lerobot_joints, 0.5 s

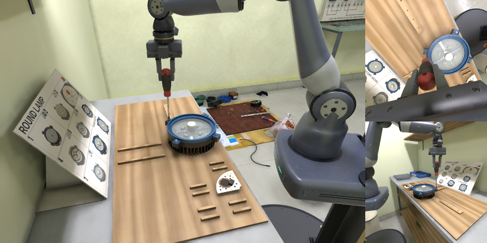R joints 8 34 61 0 84 -103, 569 -66 246, 0 1 -100, -100 -9 0, 31. Torso joints 501. Camera 384 696 545, 15 -84 -52, -99 -16 -2
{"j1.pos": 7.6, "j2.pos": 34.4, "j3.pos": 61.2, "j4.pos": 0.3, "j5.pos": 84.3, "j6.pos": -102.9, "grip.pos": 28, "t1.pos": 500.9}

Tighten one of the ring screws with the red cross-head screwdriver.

{"j1.pos": 7.6, "j2.pos": 35.1, "j3.pos": 60.4, "j4.pos": 0.4, "j5.pos": 84.8, "j6.pos": -43.2, "grip.pos": 20, "t1.pos": 500.8}
